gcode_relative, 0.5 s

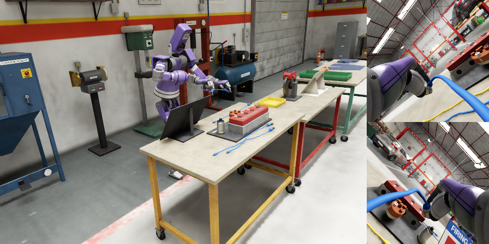R 581 -221 265, 61 -16 -78, 79 12 60, 7, tips 14 31 124, 15 61 125, 7 45 63, -10 38 59. L 590 68 194, 63 9 -77, -78 9 -62, 1, tips 11 -35 124, 17 -58 125, 7 -44 65, -10 -38 59. Base. Camera 1655 -2006 791, -58 74 -35, 80 59 -7

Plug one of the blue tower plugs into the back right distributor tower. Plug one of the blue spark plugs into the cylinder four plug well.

T1 G91 G1 X0.0 Y0.0 Z0.0 A0.4 B-0.2 C0.0 S0.0
T2 G91 G1 X-0.2 Y0.0 Z0.7 A0.0 B0.0 C0.0 S0.5
M100 (base) 85.5 -55.4 3.4
